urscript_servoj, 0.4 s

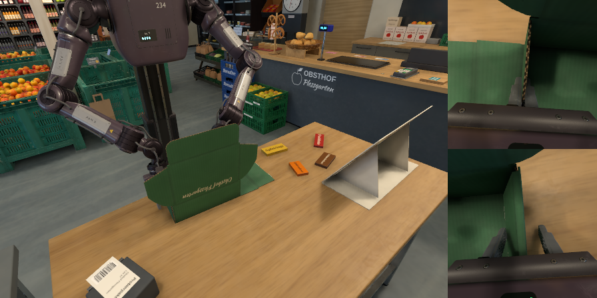R joints 19 35 -58 85 -27 -51 -94, 456 -156 813, 34 -1 -94, -2 -100 0, 56. L joints 38 29 -82 76 -32 -45 -76, 471 103 802, 33 -1 -94, -4 -100 0, 2. Torso joints 907. Base. Camera 1125 -273 1427, -75 40 -53, 50 86 -5
servoj([0.3374, 0.6095, -1.0208, 1.4818, -0.4722, -0.8915, -1.6375]) # right
rq_move(125) # right
servoj([0.6598, 0.4995, -1.4290, 1.3278, -0.5597, -0.7797, -1.3198]) # left
rq_move(249) # left
set_torso([0.907])
set_base([0.000, 0.000, 0.0000])

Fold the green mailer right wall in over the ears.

servoj([0.3534, 0.5897, -1.0526, 1.4413, -0.4418, -0.9067, -1.6583]) # right
rq_move(218) # right
servoj([0.6594, 0.4957, -1.4437, 1.3194, -0.5316, -0.7793, -1.3298]) # left
rq_move(255) # left
set_base([0.000, 0.000, 0.0002])
